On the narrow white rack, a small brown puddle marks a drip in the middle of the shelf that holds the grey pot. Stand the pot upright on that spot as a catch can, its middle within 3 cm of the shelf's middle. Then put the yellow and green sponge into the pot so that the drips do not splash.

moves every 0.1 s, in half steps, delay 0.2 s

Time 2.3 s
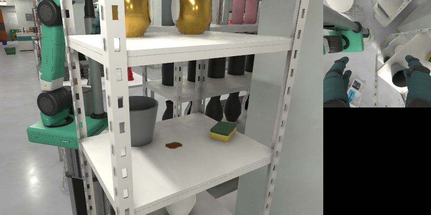C520 R453522500500600500596500473126t518426647i518574647m482574647r482426647e392498522

hold
Rt500498499i500503499m500503499r500497499
Rt500490495i500510495m500510495r500490495
Rt500481488i500520489m500520489r500480489
Rt500477483i500524484m500524484r500476484
Rt500482485i500519486m500519486r500481486
Rt500491491
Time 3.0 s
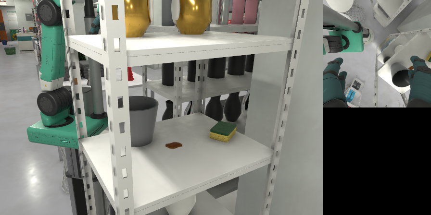C520 R453522500500600500596500472126t518412638i518588640m482588640r482412640e392498522

Rt500498497
hold
Rt500501501i500499501m500499501r500501501
R505508497498500502500t500506506i500494504m500494504r500506504
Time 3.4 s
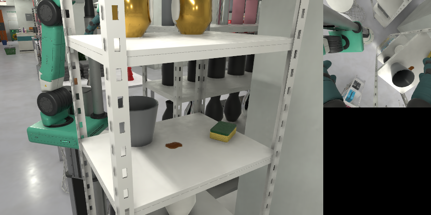C520 R453522500500600500596500472126t518400627i518601629m482601629r482399629e392498522

R514520493493500503500t500506505
R529538488488500508500i500495503m500495503r500505503
R541554482481500510500t500504502i500497502m500497502r500503502
R552570477475500513500t500507504i500492505m500492505r500508505
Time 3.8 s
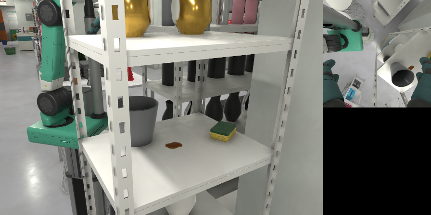C520 R454524499499600498596501472126t518405632i518596633m482596633r482404633e392498522

R559580474469500512500t500501501i500497502m500497502r500503502
R561582474464498513500t500503502i500492504m500492504r500508504
R561582474463496512500t500496498i500503498m500503498r500497498
R557580473463496510500i500504497m500504497r500496497
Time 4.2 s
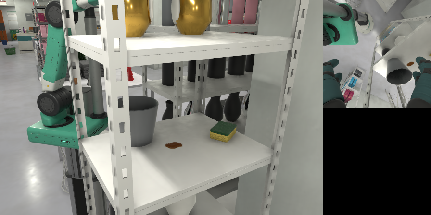C520 R465539494490597479596504472126t518409635i518591636m482591636r482409636e399500523

R551578472463496508500
R546574467463496508500
R543570462463496508500
R538564459465496509500
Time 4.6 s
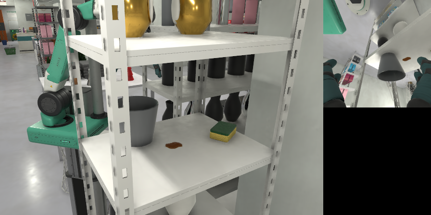C520 R476555487483587454596505473126t518406633i518593634m482593634r482407634e410503524

R530556455468496507500
R521544460474496505500
R512530466481498504500
R505516479489500502500
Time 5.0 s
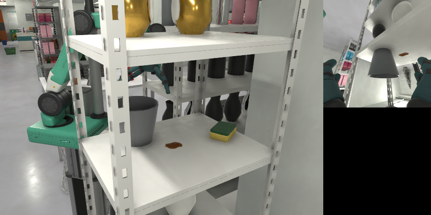C520 R483567478479573435597504474126t518406633i518594634m482594634r482406634e421508525

R502506490
hold
hold
R498502498498500500500
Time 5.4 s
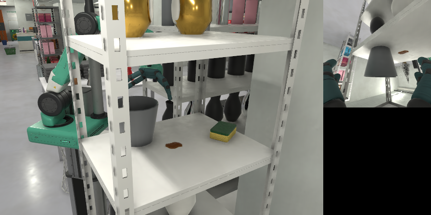C520 R484570474478568430596504474126t518406633i518594634m482594634r482406634e424509524

R501510488494500501500
R502520474489500504500
R502530451481500504500
R499532430476500505500
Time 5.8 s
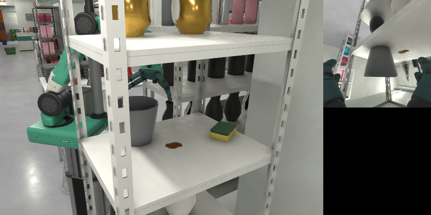C520 R484571472478566428596503474126t518406633i518594634m482594634r482406634e425510524

R490524412477502503500
R484510402479502502500
R481498410484502501500
R481492428490502500500
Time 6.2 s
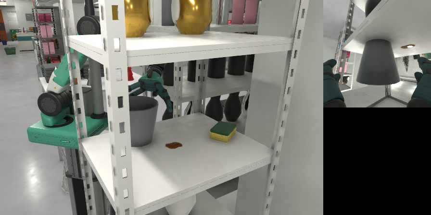C520 R483576457475553419596502472126t518406633i518594634m482594634r482406634e429513520

R486490450494500499500
R489492465496500499500
R494496480
hold
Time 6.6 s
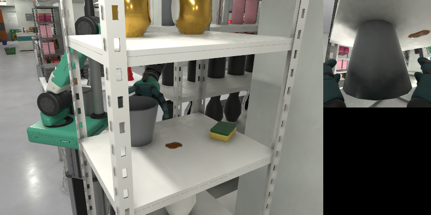C520 R480575443475548416596500471126t518406633i518594634m482594634r482406634e429513514

hold
hold
hold
Rt500506505i500494505m500494505r500506505
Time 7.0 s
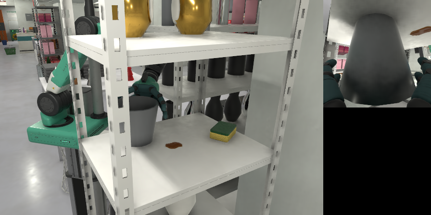C520 R479575441475547416596500471126t518406633i518594634m482594634r482406634e429513513

Rt500512509i500488509m500488509r500512509
Rt500513509
Rt500512508i500485509m500485509r500515509
Rt500510506i500485506m500485506r500502501
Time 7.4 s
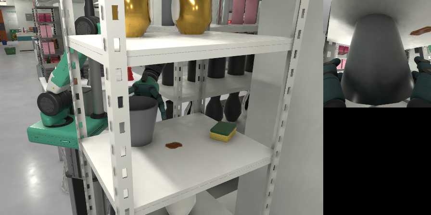C520 R479575441475547416596500471126t518415640i518587639m482587639r482413639e429513513

R500500498t500509503i500486503m500498500r500500499
Rt500508501i500489501
Ri500488500
Ri500487500m500502499
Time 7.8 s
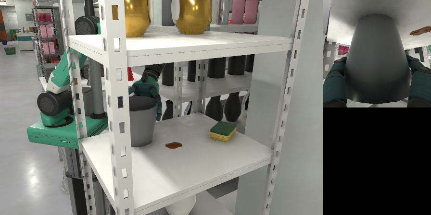C520 R479575441475547416596500471124t518428647i518569646m482579643r482416641e429513513

Rt500502500i500500501m500502499r500499500
Rt500498500i500495501m500499500r500503501
Rt500499501i500487503m500491504r500512505
Rt500504502i500477502m500483506r500518507
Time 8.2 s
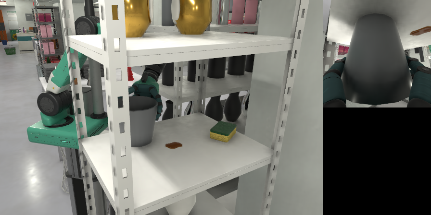C520 R479575441475547416596500471117t518432647i518566646m482582642r482414640e429513513

Rt500508503i500476502m500482506r500518507
Rt500508503m500489504
Ri500476502
hold
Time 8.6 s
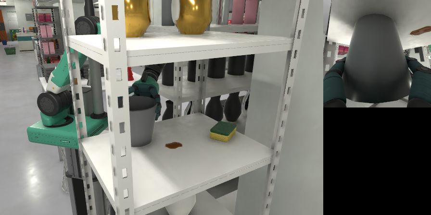C520 R479575441475547416596500471115t518431648i518563647m482573645r482421642e429513513

Rt500508502r500513505
hold
hold
R502490498
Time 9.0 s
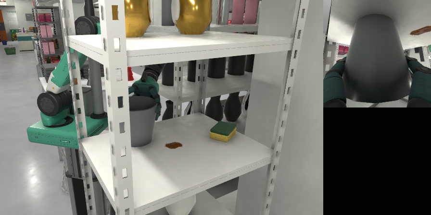C520 R479575441475547416596500471115t519432648i518563647m482573645r482422642e429513513

R507478497500498502500
R522470493500492500500
R537470488498484500500
R557480482498474500500
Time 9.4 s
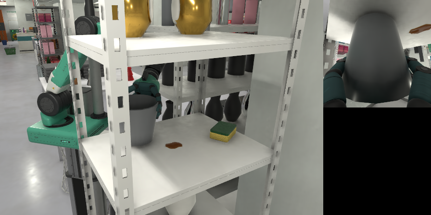C520 R480572441475547415596500472115t519432648i518563647m482573645r482422642e428513513

R571490476500468500500t499508502m500496501r500509504
R575496475500468500500
R575496473498468500500
R569500476498470500500
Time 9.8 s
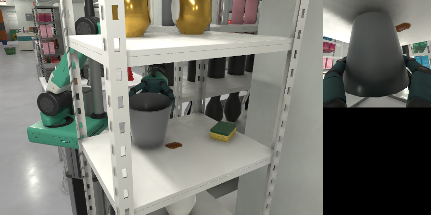C520 R493569436491547412600500490112t519431648i518560647m482570647r482424644e429514513

R560502480500474500500
R544502485500480500500
R531502490500486500500
R515500497498492500500
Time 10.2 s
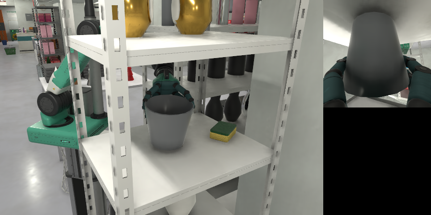C520 R507570431508547412600500509112t519431648i518560647m482570646r482424644e433517510

hold
hold
hold
Rt499509503m500497501
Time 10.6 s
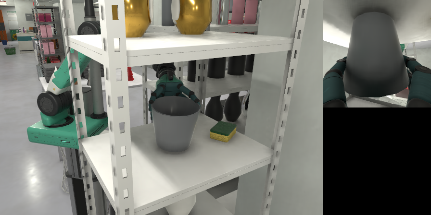C520 R510570431513547413599500514112t519431648i518560647m482570646r482424644e434518509

R498500500
R498506500
R498510500t499509502r501508503
R500512502
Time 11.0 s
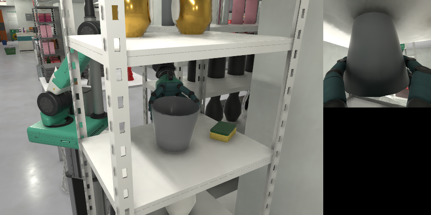C520 R510570430513547412599500514113t519431648i518560647m482570646r482424644e434518509

R500508502
hold
hold
hold
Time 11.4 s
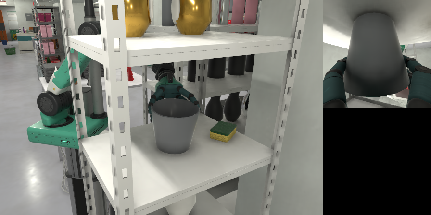C520 R510572431513546412599500514112t518431648i518560647m482570646r482424644e434518509

R500504498502500500500t500507502i500483502m500498501r500506503
Rt500502501i500494501m500499500r500502501
Rt500499500i500501500m500501500r500499500
Rt500497500i500503500m500503500r500497500
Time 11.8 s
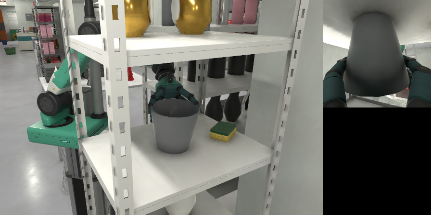C520 R510573431513547412599500514113t518431648i518560647m482571646r482423644e434518509

Rt500495499i500505500m500505499r500496499
Rt500482490i500525492m500515493r500488493
Rt500475483i500527489m500516491r500487491
Rt500484489i500519490m500512492r500492494
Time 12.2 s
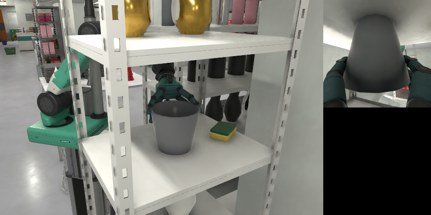C520 R510573430513547413599500514124t518426647i518566647m482575645r482419643e434518509

Rt500497497r500498498
Rt500504502r500501500
hold
hold
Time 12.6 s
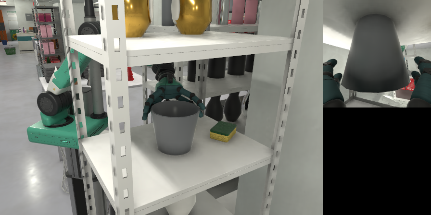C520 R510573430513547413599500514126t518408635i518589637m482589637r482409636e434518509

hold
hold
R500498502
R497492514
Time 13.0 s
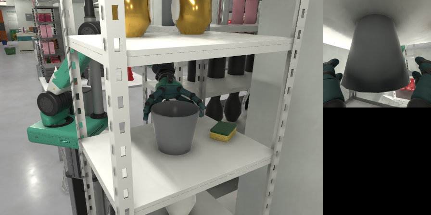C520 R510573430513547413599500514126t518410636i518590636m482590636r482410636e434518509

R496482530500498500500
R493468552498496498500
R493458570499492496500
R501452582504486493500
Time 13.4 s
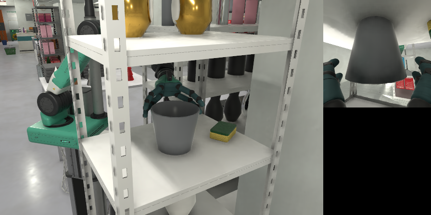C520 R509570434513547413599500515126t518410636i518590636m482590636r482410636e433517510

R516450587506482491500
R537458582509476488500
R560470570511470486500
R581486552511466486500
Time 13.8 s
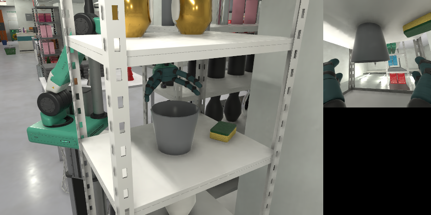C520 R511561451525548416597494525126t518410636i518590636m482590636r482410636e425510518

R592498536506466489500
R600514522501464496500
R598528509496464501500
R585544494490468508500
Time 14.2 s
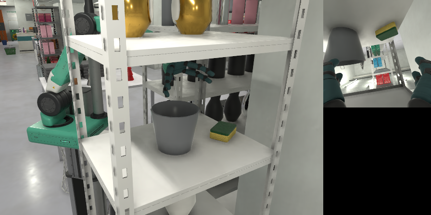C520 R528558462547549427587484546126t518410636i518590636m482590636r482410636e425510520

R570558480488472516500
R553570471495480521500
R537574463503490523500
R521564460508498520500
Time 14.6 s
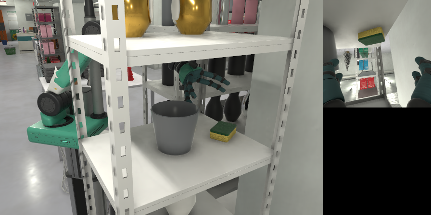C520 R545568460558550436576494564126t518410636i518590636m482590636r482410636e435517517

R508552463511502517500
R501536469510504510500
R498524479508502508500
R498512489
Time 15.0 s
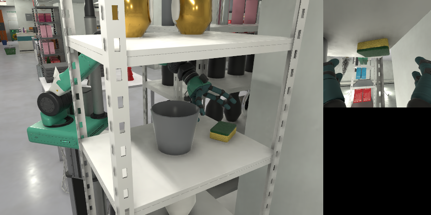C520 R549581453551561440576500565126t518410636i518590636m482590636r482410636e444526511

hold
R500500500
hold
hold
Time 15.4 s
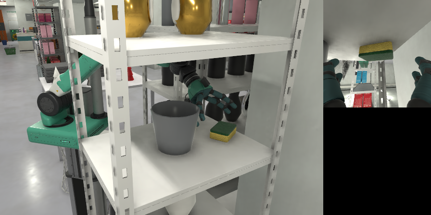C520 R549583451549564441576501565126t518410636i518590636m482590636r482410636e446529508

R508500493500496500500t500511508i500489508m500488508r500511508
R515498487498492502500
R525498477495488503500t500511508i500489508m500488508r500512508
R533498472495484505500t500510504i500487505m500488505r500513505
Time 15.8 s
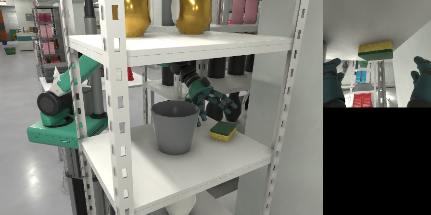C520 R550583450551564442575501566126t518416641i518585640m482585640r482414640e446529508

R531504470499482504500t500509502i500488503m500489502r500512503
R527510471503482505500t500507501i500495502m500496501r500504502
R519522478507486504500i500497500m500497500r500503500
R514532485510490502500t500496500i500490503m500491503r500510503
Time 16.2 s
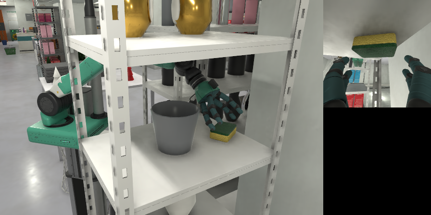C520 R556584445555565447567504574125t518429646i518570646m482570646r482430646e450535504

R508532492510492502500t500497500i500498500m500498500r500503500
R504526493t500504501i500495501m500494501r500505501
R501514496504498501500t500515503i500485502m500484502r500515502
Rt500503501i500498501m500498501r500502501
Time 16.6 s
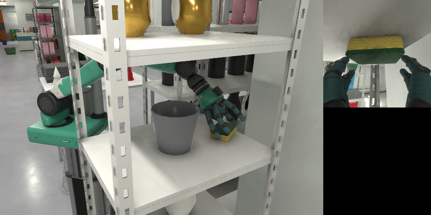C520 R558589442557569455561501579121t518428647i518565648m482565648r482435648e452541499

Rt500497498i500508498m500508498r500493498
Ri500511497
Rt500498499m500507498
Rt500512500i500490499m500490499r500510499
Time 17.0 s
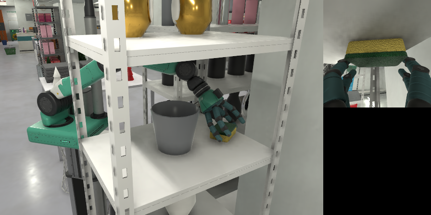C520 R559591442557570456561500579115t518433647i518564648m482564648r482436648e453542498

Rt500517500
Rt500513500i500489500m500489500r500511500
Ri500488500m500488500r500512500
Rt500502500i500490500m500495500r500505500
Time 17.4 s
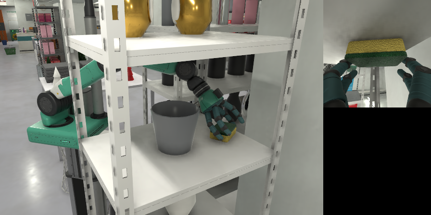C520 R559591442557570456561500579095t518446647i518557647m482557647r482443646e453542498

Rt500503500i500495500m500495500r500505500
Rt500507500i500495500m500496500r500504500
Rt500499500i500494500m500494500r500506500
Rt500504500i500487500m500488500r500512500
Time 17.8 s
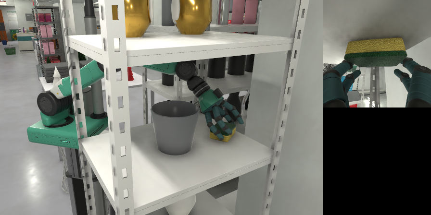C520 R559591442557570456561500579086t518448647i518551646m482549647r482451647e453542498

Rt500509500i500480499m500483499r500517499
Rt500512500i500481499m500485499r500515499
Rt500511500m500490499r500510499
hold
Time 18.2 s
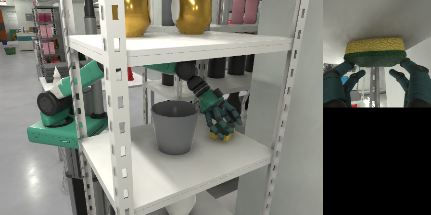C520 R559591442557570456561500579074t518451647i518541646m482534646r482466646e453542498

Ri500491499m500499500r500501500
Ri500492499m500501500r500499500
R500500500t500505500i500494500m500503501r500497501
R498494502496502499500i500495500
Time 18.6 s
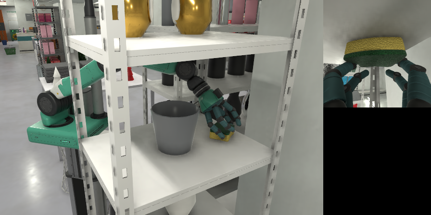C520 R559591442557570456561500579066t518455647i518538647m482528646r482472646e453542498

R495486503492504500500t500504500m500503501r500497501
R490476508487508501500i500495499m500502500r500498500
R484472509485512501500t500503500m500502500r500498500
R479464510481514502500
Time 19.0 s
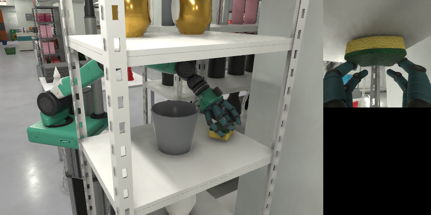C520 R558589442556568453563503578067t518455647i518539647m482531647r482469647e452540499

R477460511477514501500
R477454513474516498500i500494500
R473452512474516496500m500501500
R471448510472516496500r500499500
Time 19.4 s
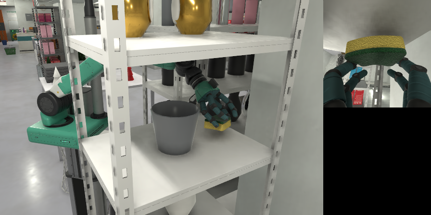C520 R553581444550561438570514570069t518455647i518540647m482533647r482467646e450535504

R467444509470518496500
R463438510469520491500
R459430508470520489500
R454426502472522488500
